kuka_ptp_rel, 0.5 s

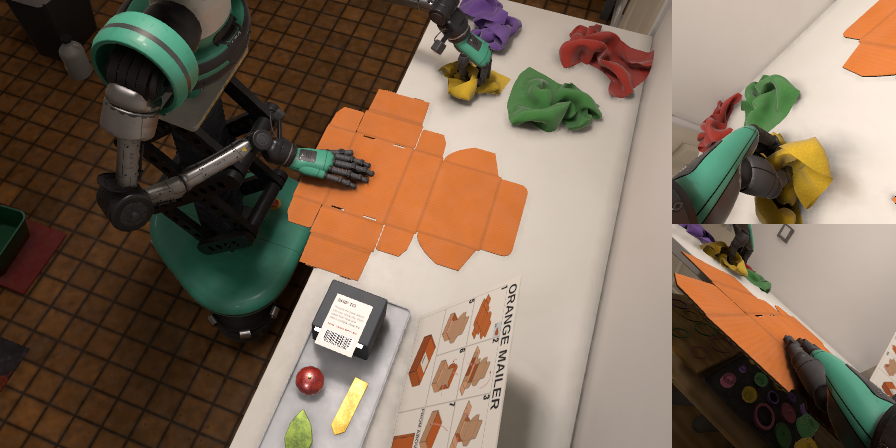R joints -3 34 -52 123 -40 -52 64, 360 -35 750, 39 8 -92, 89 21 40, 30, tips 55 104 74, 27 144 97, 4 154 102, -18 145 98, -40 123 85. L joints 33 40 -20 87 34 -68 15, 589 339 825, -4 4 -100, -100 -2 4, 0, tips 16 -45 121, 21 -62 124, 4 -57 125, -12 -57 122, -28 -59 109. Torso joints 256. Base. Camera 712 -935 2073, -19 50 -84, 93 36 0

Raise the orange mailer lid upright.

R: GRIP(26.4)
R: SET_middle({middle_x -0.2, middle_y -1.0, middle_z 1.3})
R: SET_ring({ring_x 0.2, ring_y 0.9, ring_z -1.5})
L: PTP_REL {A1 -0.09, A2 0.05, A3 0.06, A4 -0.11, A5 0.08, A6 0.17, A7 -0.12}
L: SET_thumb({thumb_x -0.6, thumb_y 9.2, thumb_z 2.8})
L: SET_index({index_x 0.1, index_y -4.9, index_z 1.1})
L: SET_middle({middle_x -0.3, middle_y -7.0, middle_z 1.9})
L: SET_ring({ring_x -1.0, ring_y -5.7, ring_z 0.5})
L: SET_little({little_x -0.7, little_y -4.8, little_z 1.0})
